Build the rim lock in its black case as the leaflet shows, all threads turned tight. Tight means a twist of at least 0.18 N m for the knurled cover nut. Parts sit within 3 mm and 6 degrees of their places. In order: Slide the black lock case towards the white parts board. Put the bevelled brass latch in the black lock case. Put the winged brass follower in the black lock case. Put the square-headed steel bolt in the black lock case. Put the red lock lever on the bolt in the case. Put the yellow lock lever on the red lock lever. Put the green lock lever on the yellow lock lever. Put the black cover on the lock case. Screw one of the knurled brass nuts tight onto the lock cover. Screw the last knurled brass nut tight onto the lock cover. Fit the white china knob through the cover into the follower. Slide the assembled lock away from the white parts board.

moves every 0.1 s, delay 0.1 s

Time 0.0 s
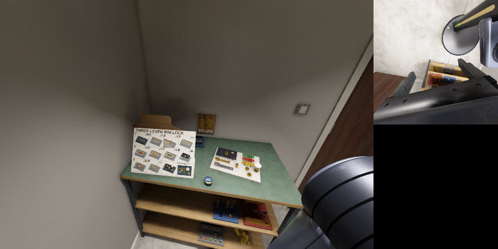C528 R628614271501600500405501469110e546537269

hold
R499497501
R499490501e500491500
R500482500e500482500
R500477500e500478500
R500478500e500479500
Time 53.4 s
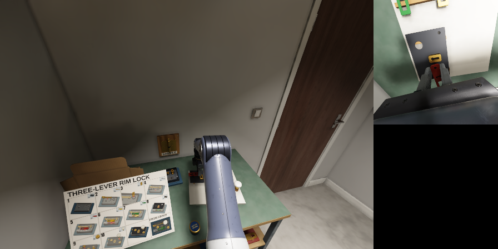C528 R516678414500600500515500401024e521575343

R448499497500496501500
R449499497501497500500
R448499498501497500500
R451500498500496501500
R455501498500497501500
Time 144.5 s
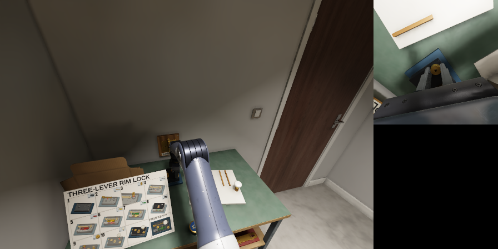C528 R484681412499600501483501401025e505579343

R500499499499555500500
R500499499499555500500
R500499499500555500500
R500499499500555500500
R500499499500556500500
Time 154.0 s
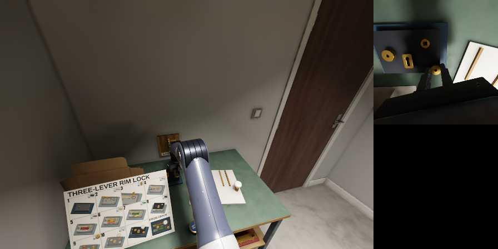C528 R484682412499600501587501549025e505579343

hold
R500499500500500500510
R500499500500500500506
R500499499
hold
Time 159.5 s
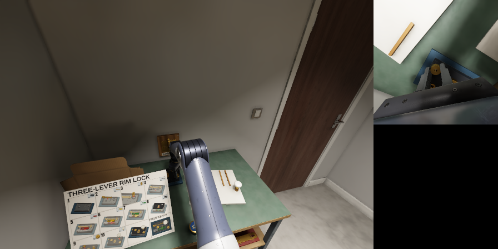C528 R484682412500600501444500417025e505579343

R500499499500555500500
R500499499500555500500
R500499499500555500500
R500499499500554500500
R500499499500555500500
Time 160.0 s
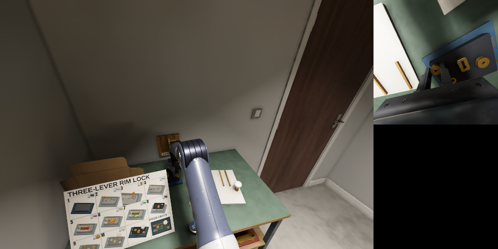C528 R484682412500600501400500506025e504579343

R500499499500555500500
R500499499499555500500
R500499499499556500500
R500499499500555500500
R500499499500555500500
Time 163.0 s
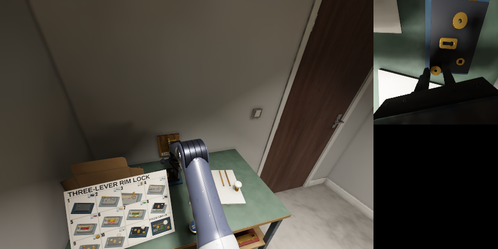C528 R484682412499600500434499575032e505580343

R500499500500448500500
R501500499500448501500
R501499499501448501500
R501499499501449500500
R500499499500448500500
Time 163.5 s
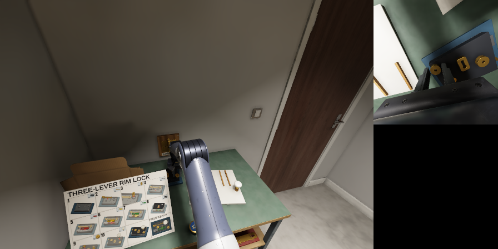C528 R484682412499600501401499487032e505580343

R500500499500449500500
R501499500501452500500
R501499499500470500500
hold
R501500499500499500500
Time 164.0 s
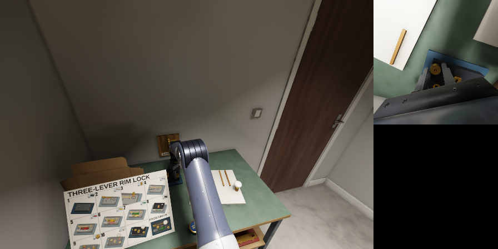C528 R484682412500600500436500423032e504580343

hold
R501499500500500500482
hold
R500499499
hold
R500499499501504500500
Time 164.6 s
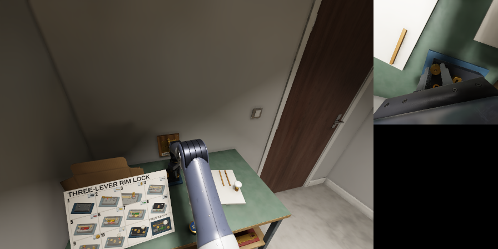C528 R484682412500600500437500423025e504580343

R500499499500523500500
R500499499500544500500
R500499499500553500500
R500499499500554500500
R500499499500555500500
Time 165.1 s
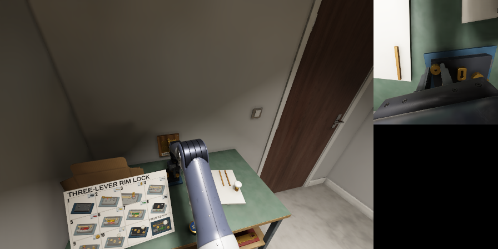C528 R484682412500600500406500467025e504580343

R500499499500554500500
R500499499500554500500
R500499499499555500500
R500499499499554500500
R500499499500555500500
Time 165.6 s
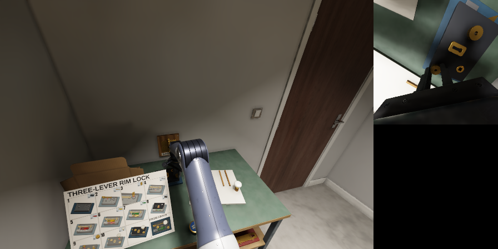C528 R484682412499600500423499564025e505580343

R500499499500555500500
R500499499499551500500
R500499499499532500500
hold
hold
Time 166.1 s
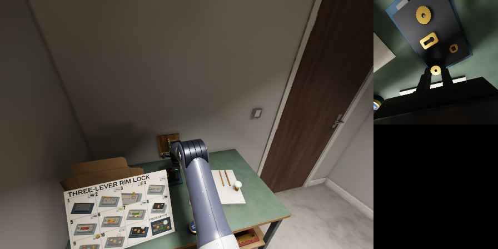C528 R484682412499600500501500600025e505580343

R501499499500501500500
hold
R501499499500502500500
R501499499500507500500
R501499499500512500500
R500499499500510500500
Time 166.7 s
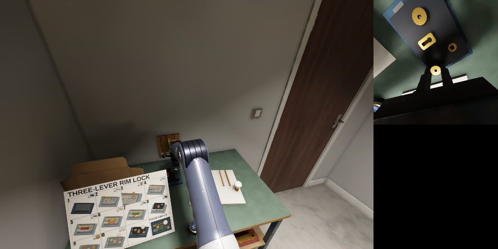C528 R484682412499600500507500600025e505580343

hold
hold
R501499499500523500500
R501499499500543500500
R501499499500532500500
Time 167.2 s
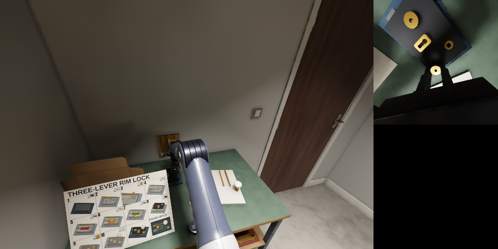C528 R484682412499600500528500596025e505580343

hold
hold
R500499499500501500500
hold
R500499499500501500535
hold
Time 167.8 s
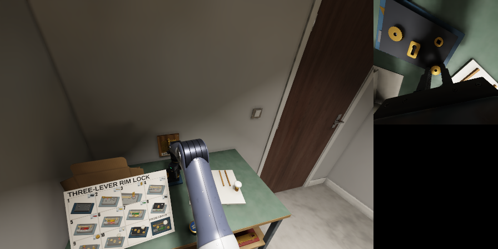C528 R484682412499600501553500585025e505580343

hold
hold
hold
hold
hold
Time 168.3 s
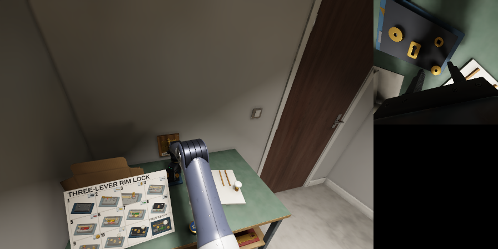C528 R483682412499600500554500584060e505580343

hold
R501498499
R501491499
R502482499
R506471498500499500500
R514464497500497500500
R529470494500495500500
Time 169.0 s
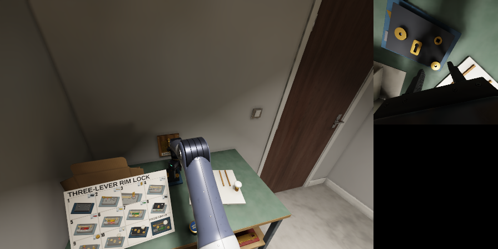C528 R485675412499600500553500585060e506576341

R544482491500493500500
R551492489500491500500
R553497488500490500500
R553499488500490499500
R554499488499491499500
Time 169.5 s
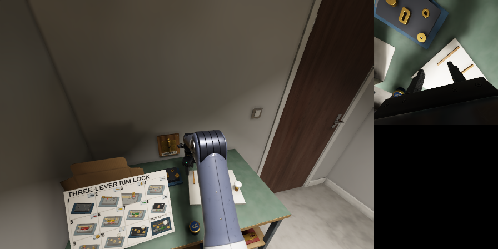C528 R507666408499600501541500591060e518565335

R553499488500491500500
R552500488500491500500
R552499488500491499500
R553499488500490499500
R553499488500490500500
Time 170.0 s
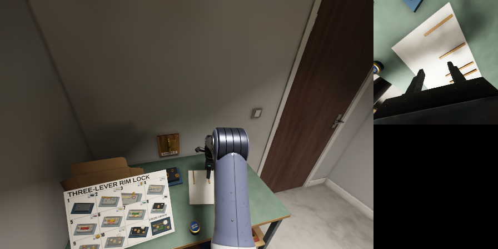C528 R536666402500600500524500597060e531561332

R552499488500491500500
R552500489500491499500
R552500489500491499500
R548500489500491500500
R541502490500493500500
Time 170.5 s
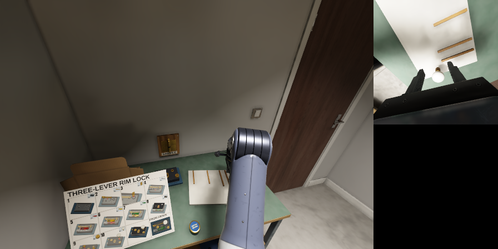C528 R565666396500600501506499600060e545560329

R524507494500496499500
R509510497
R501507499
R500502500500500500500
hold
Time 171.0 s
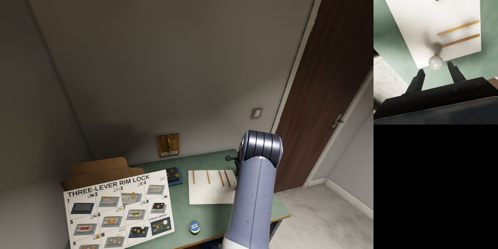C528 R577669393501600500499500600060e551563329

R500499499
hold
hold
hold
R499499500
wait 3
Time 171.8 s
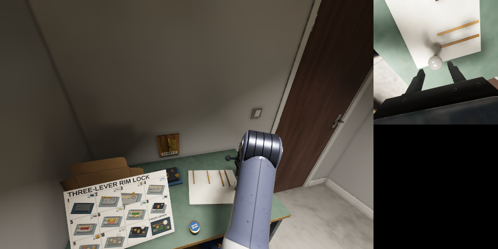C528 R577669393500600500499500600060e551563329

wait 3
R499506498
R499512498500499500500
R499515499
R500515499
R500515499
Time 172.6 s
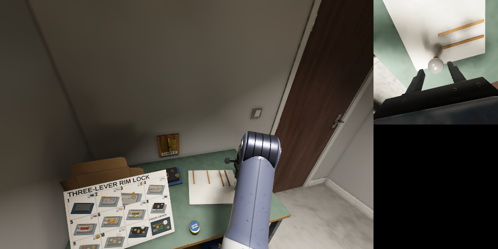C528 R576675393500600500498500600060e551565331

R500515499
R500514499
R500511499
R500506499
hold
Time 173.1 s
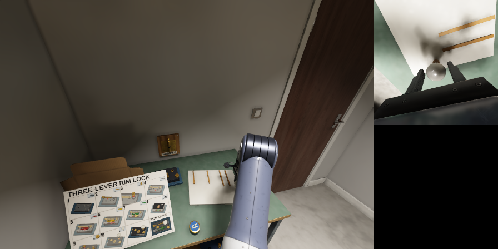C528 R576682393500600500498500600060e553569334

hold
R499499499500500500473
hold
hold
hold
hold
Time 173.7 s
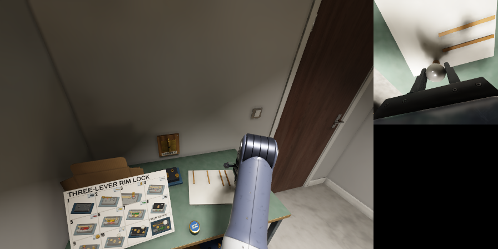C528 R576682393500600500498500600044e553569334

hold
hold
R500493500
R500485500
R498472500
R493464501
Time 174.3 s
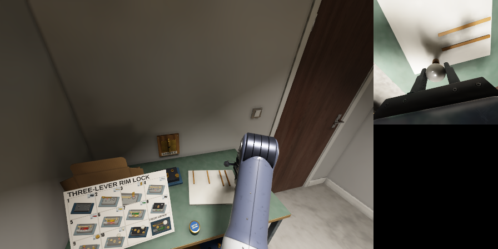C528 R576678393500600500498500600044e552567333

R478468507500499500500
R463477512500497500500
R453488515500496500500
R448495515500497501500
R447499516500497501500
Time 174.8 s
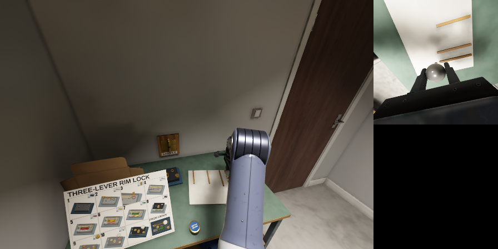C528 R559666399501600500494500600044e543561330

R448500516500496500500
R447500516500496500500
R448499515500497500500
R448499516500496500500
R447499516501496501500
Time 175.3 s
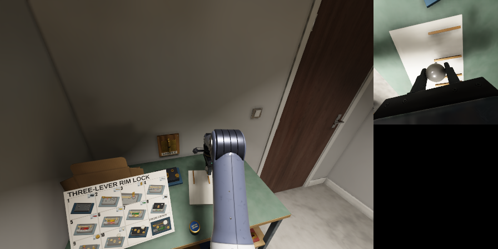C528 R530666408501600499487501599044e529564335

R448499516501497501500
R449499516500497500500
R449499516500496500500
R447499516500496501500
R448499516501496501500
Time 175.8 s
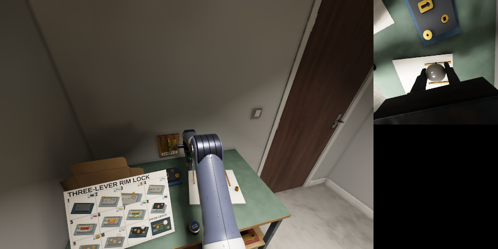C528 R501666417500600500480501598044e515572341

R449500516501496500500
R453500514500497500500
R460502512500497500500
R475506507
R490510502
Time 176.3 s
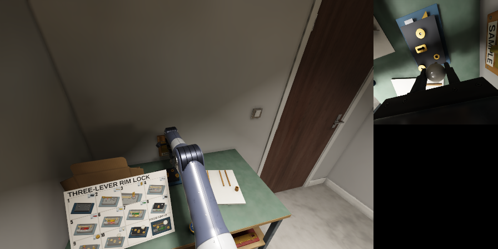C528 R475667425501600500474501596044e502588347

R499506500
hold
hold
R501499499
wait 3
R502499499
hold
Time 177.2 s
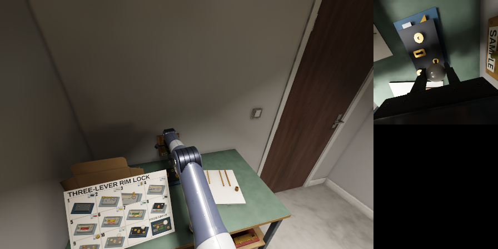C528 R474669425500600500474500597044e500591348

hold
hold
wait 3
R501503499
R501508499
R501511498
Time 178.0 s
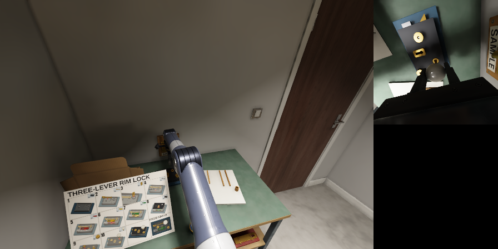C528 R474670425500600500474500597044e500591348

R501511498
R501509498
R501507499
R501507499
R500509499
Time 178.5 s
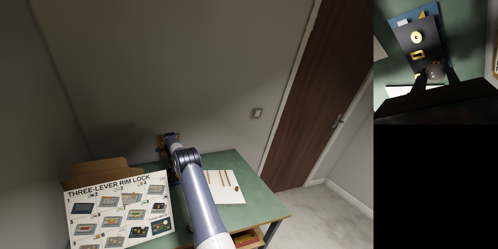C528 R475676425500600500474500597044e500593348

R500509499
R501507499
R501504499
hold
hold
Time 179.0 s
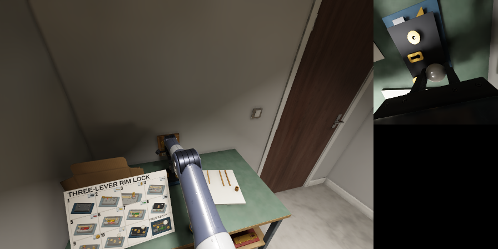C528 R475680425500600500474500597044e500595349

hold
hold
R501500499500500500513
hold
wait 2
R500494500
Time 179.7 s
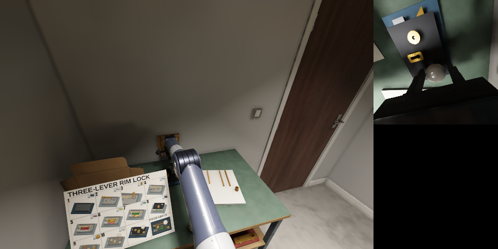C528 R475680425501600500474501597057e500595349

R500487500
R498478495500500503500
R495471488499500507500
R491477480498500511500
R486494472496500514500
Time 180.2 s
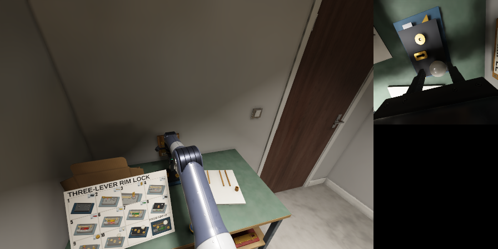C528 R473672423496600499474500597057e501588347

R487508474496500513500
R494513487
R499511497
hold
R501500499
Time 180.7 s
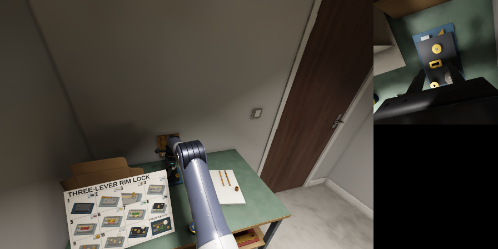C528 R468674414480598495474500596057e503582344

hold
hold
R501499500500500500497
hold
hold
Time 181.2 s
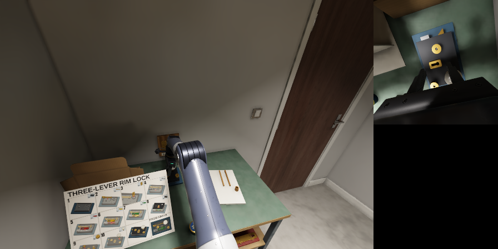C528 R468675414480598495474500596054e503582344

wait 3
R499508498
R497516497500501501500
R497518497
R498514498501500500500
R499509499
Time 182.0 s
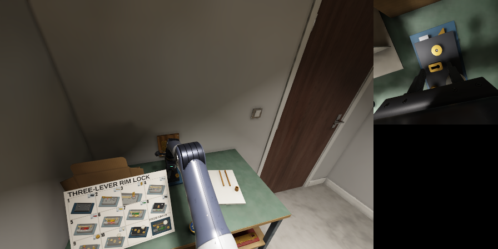C528 R467680414479598495475500597054e502584345

hold
hold
hold
R500499499500500500470
hold
hold
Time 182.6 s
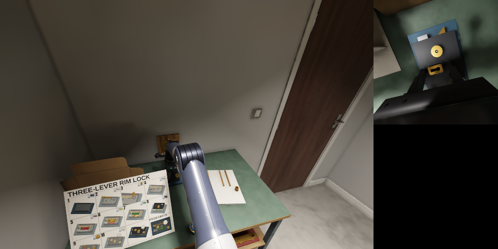C528 R467683414480598495474499597052e502585346

R501499499
hold
hold
R499499501
R495499505
R491499510
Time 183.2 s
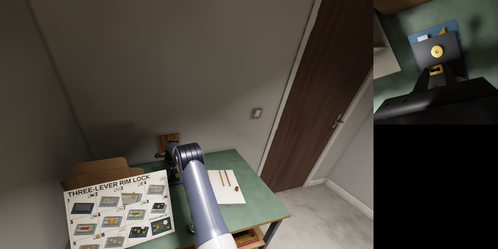C528 R467683414480598495474499597036e502586346

R486499515
R482499521
R482499520
R483499519
R483499518
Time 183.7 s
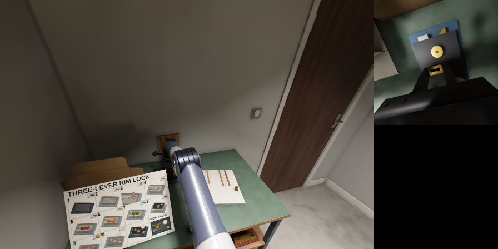C528 R462683419481598493474502597036e499594349

R483499518
R484499517
R487499513
hold
hold
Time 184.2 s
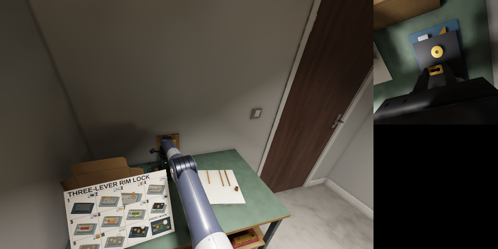C528 R457683424482598493474502597036e496605352

R493499506503500502518
hold
R494500505502500502500
hold
R501498500
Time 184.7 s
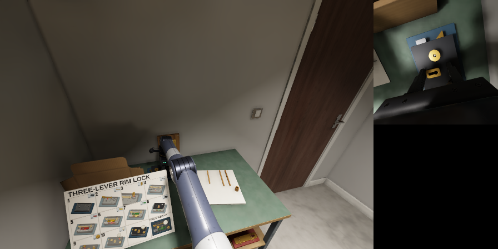C528 R456683425480598495474500597054e496607351

R501491500
R501483499
R501475499
R501470498
R504468492
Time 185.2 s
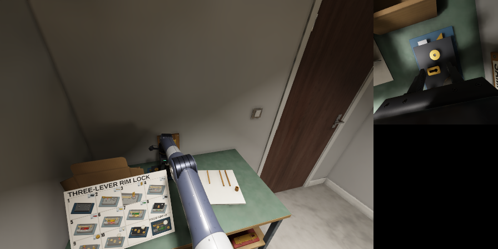C528 R456676425480598495474499597054e496603350

R506468486
R509470481
R510474479
R508481483
R505488489
